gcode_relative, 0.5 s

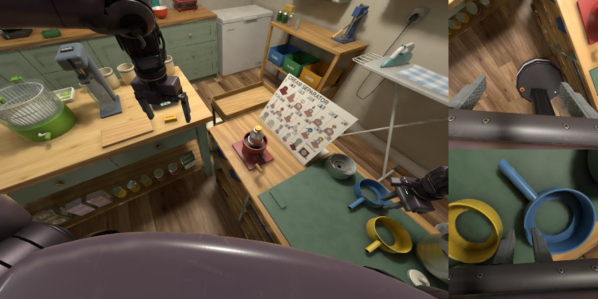R 378 -608 89, 0 0 -100, 100 -9 0, 24. L 461 221 374, 0 0 -100, 0 -100 0, 110. Base. Camera 127 6 691, 58 7 -81, 12 -99 0

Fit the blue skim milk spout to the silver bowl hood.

T1 G91 G1 X0.6 Y1.5 Z0.5
T2 G91 G1 X0.2 Y0.4 Z-0.2
